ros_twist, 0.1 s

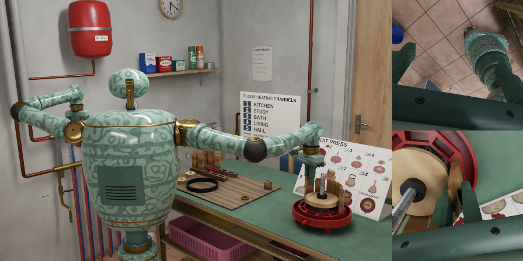R 58 -736 154, 1 1 -100, 86 51 1, 13. L 361 376 295, 0 0 -100, 0 -100 0, 110. Base. Camera -1484 -454 714, 97 12 -21, 11 -99 -3

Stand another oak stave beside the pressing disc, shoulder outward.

right_twist: {linear: {x: 0.001, y: -0.001, z: -0.026}, angular: {x: 0.00, y: 0.00, z: 0.00}}
right_gripper: {position: 0.000}
left_twist: {linear: {x: 0.000, y: 0.000, z: 0.000}, angular: {x: 0.00, y: 0.00, z: 0.00}}
left_gripper: {position: 0.110}
cmd_vel: {linear: {x: 0.000, y: 0.000}, angular: {z: 0.00}}
